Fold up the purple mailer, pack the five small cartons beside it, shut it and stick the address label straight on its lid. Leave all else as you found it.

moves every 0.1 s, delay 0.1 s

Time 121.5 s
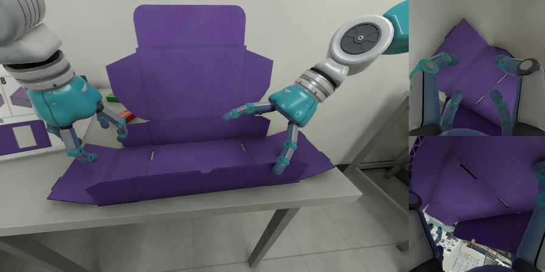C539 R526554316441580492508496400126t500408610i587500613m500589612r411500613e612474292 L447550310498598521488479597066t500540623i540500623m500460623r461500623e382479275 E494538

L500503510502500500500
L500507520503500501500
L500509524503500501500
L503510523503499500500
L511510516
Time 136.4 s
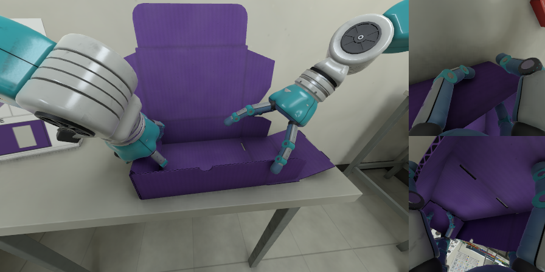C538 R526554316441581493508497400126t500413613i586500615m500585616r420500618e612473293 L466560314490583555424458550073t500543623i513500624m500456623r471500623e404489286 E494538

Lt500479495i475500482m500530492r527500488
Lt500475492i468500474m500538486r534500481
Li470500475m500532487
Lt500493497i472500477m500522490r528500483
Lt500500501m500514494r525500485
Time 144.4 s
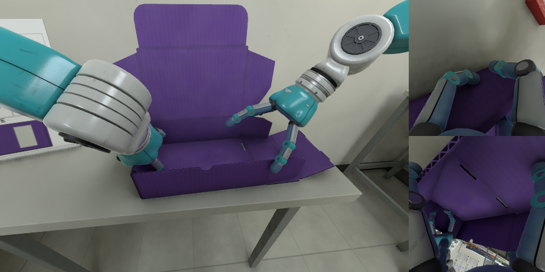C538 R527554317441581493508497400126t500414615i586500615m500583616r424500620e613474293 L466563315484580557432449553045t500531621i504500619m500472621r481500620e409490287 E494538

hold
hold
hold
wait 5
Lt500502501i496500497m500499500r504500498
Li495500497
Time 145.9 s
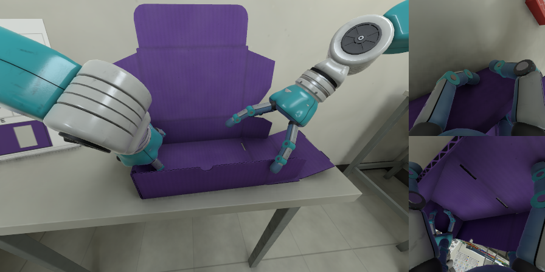C538 R527554317441581493508497400126t500414615i586500615m500583616r424500620e613474293 L466563315484580557432449553045t500531621i504500619m500473620r481500620e409490287 E494538

hold
hold
hold
hold
hold
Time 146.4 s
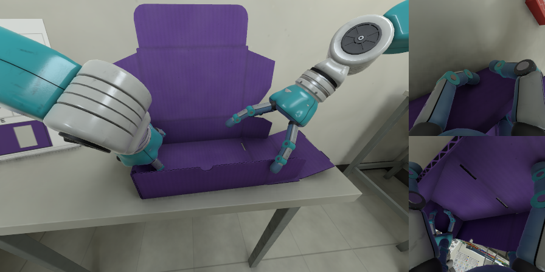C538 R527554317441581493508497400126t500414615i586500615m500583616r424500620e613474293 L466563315484580557432449553045t500531621i504500619m500473620r481500620e409490287 E494538

hold
hold
hold
hold
hold
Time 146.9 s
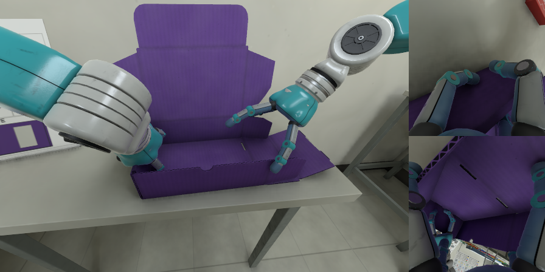C538 R527554317441581493508497400126t500414615i586500615m500583616r424500620e613474293 L466563315484580557432449553045t500531621i504500619m500473620r481500620e409490287 E494538

hold
hold
hold
hold
hold
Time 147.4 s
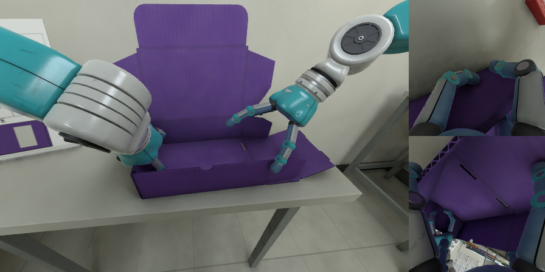C538 R527554317441581493508497400126t500414615i586500615m500583616r424500620e613474293 L466563315484580557432449553045t500531621i504500619m500473620r481500620e409490287 E494538

hold
hold
hold
hold
hold
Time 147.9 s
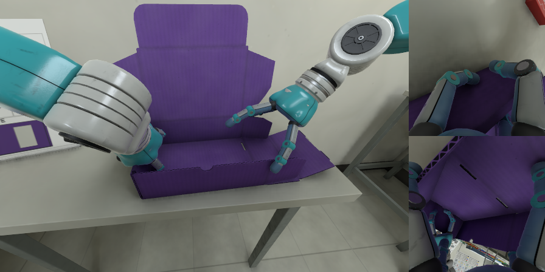C538 R527554317441581493508497400126t500414615i586500615m500583616r424500620e613474293 L466563315484580557432449553045t500531621i504500619m500473620r481500620e409490287 E494538

hold
hold
hold
hold
hold
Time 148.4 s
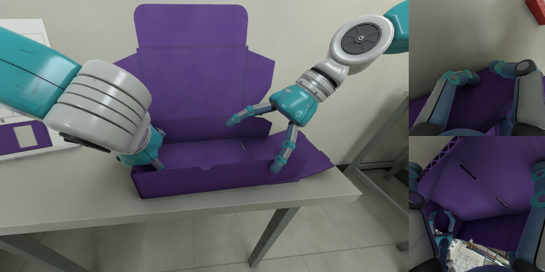C538 R527554317441581493508497400126t500414615i586500615m500583616r424500620e613474293 L466563315484580557432449553045t500531621i504500619m500473620r481500620e409490287 E494538

hold
hold
hold
hold
hold
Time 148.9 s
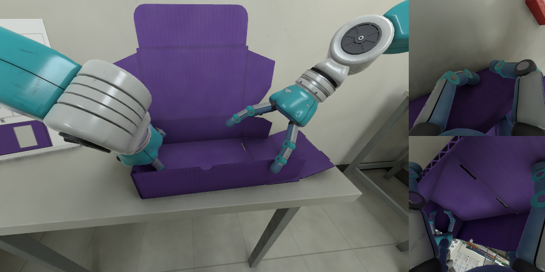C538 R527554317441581493508497400126t500414615i586500615m500583616r424500620e613474293 L466563315484580557432449553045t500531621i504500619m500473620r481500620e409490287 E494538

hold
hold
hold
hold
hold
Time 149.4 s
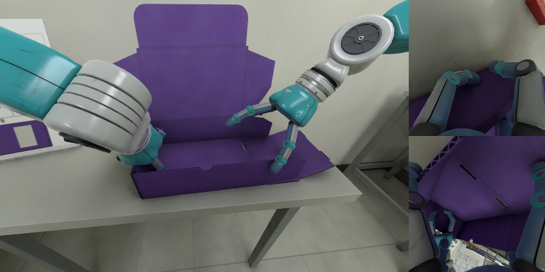C538 R527554317441581493508497400126t500414615i586500615m500583616r424500620e613474293 L466563315484580557432449553045t500531621i504500619m500473620r481500620e409490287 E494538

hold
hold
hold
hold
hold
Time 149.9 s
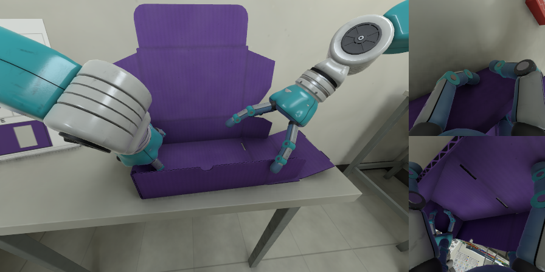C538 R527554317441581493508497400126t500414615i586500615m500583616r424500620e613474293 L466563315484580557432449553045t500531621i504500619m500473620r481500620e409490287 E494538

hold
hold
hold
hold
L503513502
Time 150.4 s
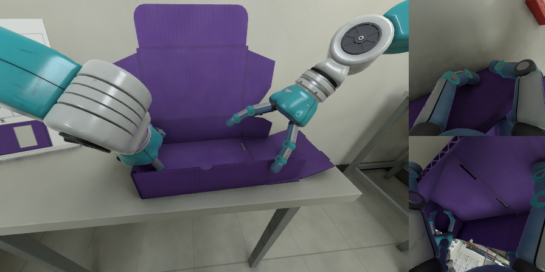C538 R527554317441581493508497400126t500414615i586500615m500583616r424500620e613474293 L466563315484580557432449553045t500531621i504500619m500473620r481500620e409490287 E494538

hold
hold
L503514502
hold
hold
